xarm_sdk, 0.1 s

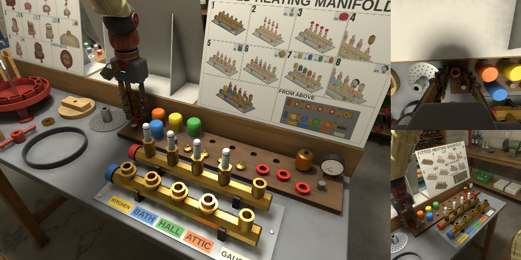R 692 -14 894, 0 0 -100, -27 -96 0, 40. Base. Camera 86 -332 1322, 78 17 -60, 21 -98 -2
arm.set_servo_cartesian([692.0, -14.0, 893.6, -179.9, -0.1, -15.8])
arm.set_gripper_position(260)
base.move(0.0, 0.0, 0.0)

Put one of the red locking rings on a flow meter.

arm.set_servo_cartesian([692.6, -14.4, 888.8, -179.9, -0.1, -15.8])
arm.set_gripper_position(118)
